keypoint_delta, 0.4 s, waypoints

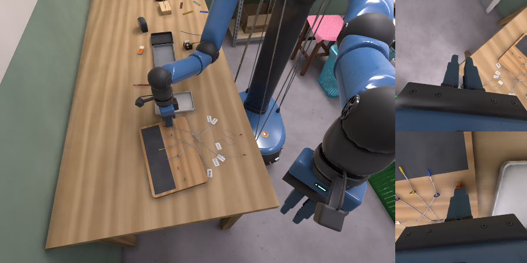R -115 707 482, 3 99 -10, -31 11 95, 0. L 179 409 84, -14 96 -24, -73 7 68, 14. Camera 739, 0 85 53, 100 0 0

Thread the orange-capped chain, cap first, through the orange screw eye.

R499500499506497483494501519
